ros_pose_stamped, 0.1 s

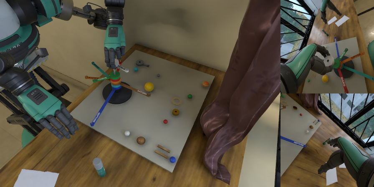R 462 -119 172, 0 0 -100, 100 0 0, 96, tips 15 -12 123, 21 106 124, 4 106 125, -13 107 122, -28 104 102. L 448 181 194, 0 0 -100, -47 88 0, 36, tips 15 -21 124, 24 -71 125, 7 -72 126, -10 -43 56, -22 -42 51. Base. Camera 835 -269 641, -34 58 -74, 86 50 0
right_pose: {position: {x: 0.4618, y: -0.1189, z: 0.1717}, orientation: {x: -0.707, y: -0.707, z: -0.001, w: 0.002}}
right_gripper: {position: 0.0960}
right_thumb: {thumb_x: 0.0149, thumb_y: -0.0120, thumb_z: 0.1231}
right_index: {index_x: 0.0211, index_y: 0.1056, index_z: 0.1242}
right_middle: {middle_x: 0.0039, middle_y: 0.1063, middle_z: 0.1253}
right_ring: {ring_x: -0.0126, ring_y: 0.1067, ring_z: 0.1216}
right_little: {little_x: -0.0281, little_y: 0.1044, little_z: 0.1022}
left_pose: {position: {x: 0.4477, y: 0.1815, z: 0.1943}, orientation: {x: -0.244, y: 0.970, z: 0.001, w: 0.002}}
left_gripper: {position: 0.0358}
left_thumb: {thumb_x: 0.0152, thumb_y: -0.0208, thumb_z: 0.1243}
left_index: {index_x: 0.0240, index_y: -0.0710, index_z: 0.1254}
left_middle: {middle_x: 0.0066, middle_y: -0.0722, middle_z: 0.1256}
left_ring: {ring_x: -0.0098, ring_y: -0.0433, ring_z: 0.0558}
left_little: {little_x: -0.0219, little_y: -0.0416, little_z: 0.0509}
base: {forward: 0.0000, left: 0.0000, turn_left: 0.000}

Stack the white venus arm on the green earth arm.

left_pose: {position: {x: 0.4476, y: 0.1813, z: 0.1886}, orientation: {x: -0.244, y: 0.970, z: 0.000, w: 0.002}}
left_gripper: {position: 0.0213}
left_thumb: {thumb_x: 0.0171, thumb_y: -0.0430, thumb_z: 0.1191}
left_index: {index_x: 0.0226, index_y: -0.0607, index_z: 0.1232}
left_middle: {middle_x: 0.0059, middle_y: -0.0608, middle_z: 0.1223}
left_ring: {ring_x: -0.0099, ring_y: -0.0435, ring_z: 0.0556}
left_little: {little_x: -0.0215, little_y: -0.0415, little_z: 0.0513}
base: {forward: -0.0002, left: 0.0000, turn_left: 0.000}
